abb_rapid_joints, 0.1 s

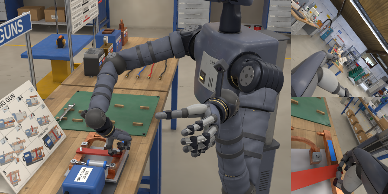R joints 73 22 -100 83 100 -100 -139, 421 -126 55, 0 0 -100, -93 -37 0, 5, tips 18 32 106, 18 60 108, 7 44 69, -10 40 61, -21 40 55. L joints 21 21 31 141 -6 -74 94, 461 489 501, 100 7 4, 8 -99 -11, 96, tips 15 12 123, 21 -106 124, 4 -106 125, -13 -107 122, -28 -104 102. Torso joints 774. Base. Camera 737 1124 872, -30 -86 -41, -95 33 -1
T_ROB_R: MoveAbsJ [72.5,22.0,-99.8,82.6,99.9,-100.0,-139.0], vmax, fine, tool0;
T_ROB_R: g_MoveTo 4.8;
T_ROB_R: Set_thumb [17.8,32.1,106.2];
T_ROB_R: Set_index [18.0,60.0,108.1];
T_ROB_R: Set_middle [6.8,43.8,69.2];
T_ROB_R: Set_ring [-9.7,40.2,61.4];
T_ROB_R: Set_little [-21.1,39.7,55.2];
T_ROB_L: MoveAbsJ [20.6,21.2,30.5,140.6,-5.9,-74.5,93.9], vmax, fine, tool0;
T_ROB_L: g_MoveTo 96.0;
T_ROB_L: Set_thumb [15.0,12.0,123.1];
T_ROB_L: Set_index [21.1,-105.6,124.2];
T_ROB_L: Set_middle [4.0,-106.2,125.3];
T_ROB_L: Set_ring [-12.6,-106.9,121.5];
T_ROB_L: Set_little [-28.2,-104.4,102.2];
Set_torso [773.7];
Set_base [0.0,0.0,0.0];

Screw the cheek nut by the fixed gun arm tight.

T_ROB_R: MoveAbsJ [70.4,27.2,-96.0,82.0,106.4,-92.2,-122.2], vmax, fine, tool0;
T_ROB_R: g_MoveTo 0.0;
T_ROB_R: Set_thumb [18.0,37.8,103.6];
T_ROB_R: Set_index [19.3,50.9,103.7];
T_ROB_R: Set_middle [6.8,43.8,66.2];
T_ROB_R: Set_ring [-9.7,40.3,59.3];
T_ROB_R: Set_little [-21.1,40.7,53.2];
Set_base [0.1,-0.1,0.0];
